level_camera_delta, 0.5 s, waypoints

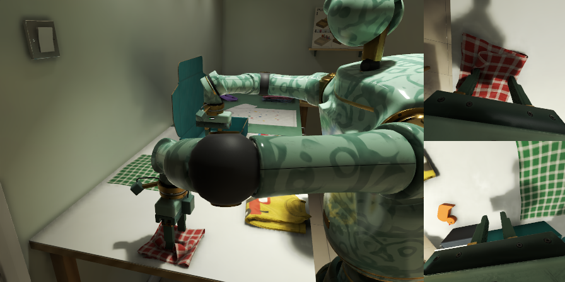R 6 376 911, 0 100 1, -97 0 25, 26. L -89 471 567, 0 100 -1, 26 1 96, 62. Base. Camera 1266, 0 37 93, 100 0 0

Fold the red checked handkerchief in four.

R500500500 L497502489499500500520 B500500500
